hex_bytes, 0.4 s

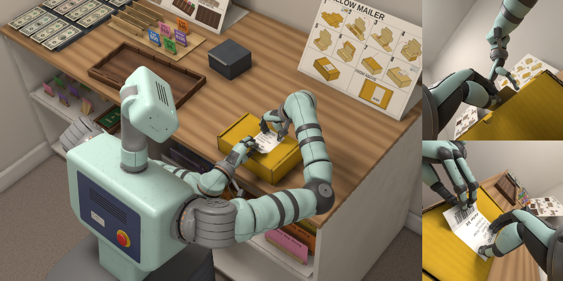R 83 1348 1293, 0 100 0, -72 0 69, 41, tips 12 12 105, 17 66 105, 3 65 105. L 26 1341 1234, 58 48 66, -25 88 -41, 1, tips 12 -33 104, 17 -45 105, 4 -48 105. Base. Camera 2230, -6 72 69, 100 8 0

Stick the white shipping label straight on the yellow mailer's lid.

80080080080080080083180080080080080080080E80A7FC8047E27EB800800800C617FF89B7FF7FF7967FF7FF7A3803800800800
